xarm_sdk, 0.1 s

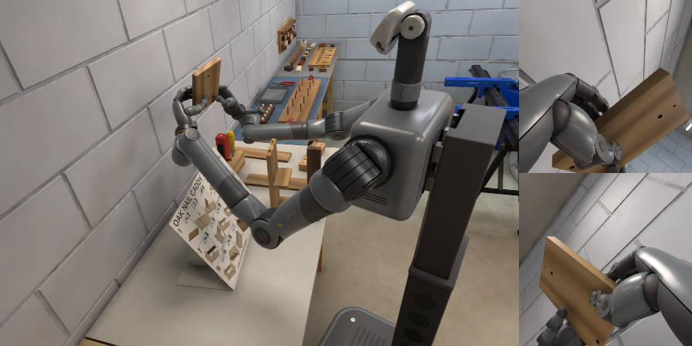R 698 -8 435, -6 95 31, 56 -23 79, 3, tips 31 46 119, 26 72 127, 6 61 127, -13 50 120. L 686 69 475, 2 -98 20, -88 -12 -47, 37, tips 17 -20 124, 26 -73 125, 6 -73 124, -15 -74 121. Base. Camera -145 811 892, 52 -64 -57, -81 -58 -8
right.set_servo_cartesian([698.5, -7.8, 435.1, 68.6, -31.5, -165.1])
right.set_gripper_position(31)
right.move_thumb(30.6, 46.4, 118.9)
right.move_index(25.7, 72.1, 127.5)
right.move_middle(5.6, 60.6, 126.7)
right.move_ring(-12.8, 49.9, 120.1)
left.set_servo_cartesian([685.7, 68.6, 474.7, -66.7, -59.4, 160.9])
left.set_gripper_position(328)
left.move_thumb(17.0, -19.9, 123.8)
left.move_index(26.0, -73.5, 124.6)
left.move_middle(5.6, -73.4, 124.3)
left.move_ring(-15.0, -73.9, 121.1)
base.move(0.0, 0.0, 0.0)

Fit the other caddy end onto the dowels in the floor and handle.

right.set_servo_cartesian([698.1, -7.8, 435.8, 68.4, -31.5, -165.0])
right.set_gripper_position(0)
right.move_thumb(29.2, 84.4, 87.8)
right.move_index(21.7, 31.0, 111.4)
right.move_middle(5.6, 51.1, 123.1)
right.move_ring(-12.9, 46.1, 118.3)
left.set_servo_cartesian([685.3, 68.5, 474.9, -66.7, -59.4, 160.9])
left.set_gripper_position(255)
left.move_thumb(17.0, -23.5, 123.8)
left.move_index(25.9, -68.4, 124.6)
left.move_middle(5.6, -69.5, 124.3)
left.move_ring(-15.0, -68.8, 121.1)
